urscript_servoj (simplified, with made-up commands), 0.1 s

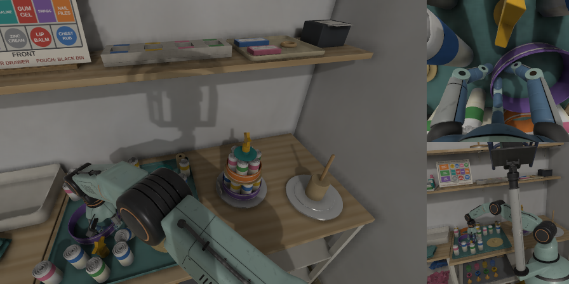R joints -34 61 52 -5 61 -9, 542 383 37, 0 0 -100, 70 71 0, 23, tips 0 -18 147, 17 10 147, -17 10 147. Torso joints 287. Base. Camera 52 178 729, 72 -29 -63, -37 -93 0
servoj([-0.5972, 1.0709, 0.9028, -0.0794, 1.0606, -0.1592])
rq_move(214)
set_thumb([0.000, -0.018, 0.147])
set_index([0.017, 0.010, 0.147])
set_middle([-0.017, 0.010, 0.147])
set_torso([0.287])
set_base([0.000, 0.000, 0.0000])

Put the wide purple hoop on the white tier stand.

servoj([-0.5973, 1.0698, 0.9065, -0.0800, 1.0563, -0.1587])
rq_move(233)
set_thumb([0.000, -0.012, 0.147])
set_index([0.012, 0.007, 0.147])
set_middle([-0.012, 0.007, 0.147])
